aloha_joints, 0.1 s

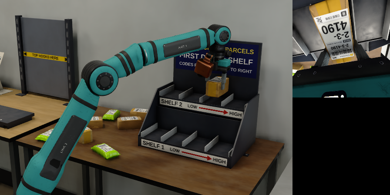R joints 24 27 53 0 99 146, 837 -349 273, 0 0 -100, 16 -99 0, 60. Camera -677 -1233 734, 73 62 -29, 65 -76 0
[0.424, 0.476, 0.929, 0.005, 1.732, 2.556, 0.54]

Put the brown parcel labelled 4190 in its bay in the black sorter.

[0.424, 0.471, 0.948, 0.006, 1.717, 2.556, 0.45]
